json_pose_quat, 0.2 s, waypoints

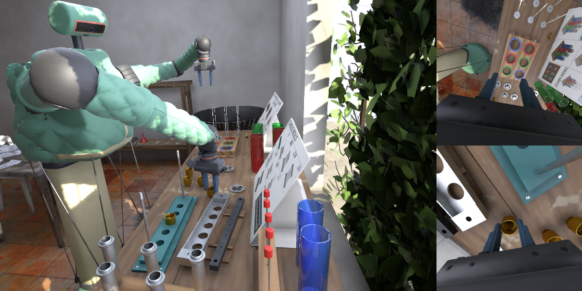R 642 -130 38, 0 0 -100, -97 26 0, 33. L 465 433 372, 0 0 -100, 99 17 0, 46. Camera 946 -962 510, -28 90 -32, 96 27 -7
{"right": {"position": [0.642, -0.130, 0.038], "rotation": [0.001, 0.608, -0.794, -0.001], "gripper": 0.033}, "left": {"position": [0.465, 0.433, 0.372], "rotation": [0.001, -0.643, -0.766, 0.002], "gripper": 0.046}}

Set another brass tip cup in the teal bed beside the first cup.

{"right": {"position": [0.633, -0.163, 0.134], "rotation": [0.000, 0.608, -0.794, 0.000], "gripper": 0.022}, "left": {"rotation": [0.001, -0.641, -0.768, 0.003]}}
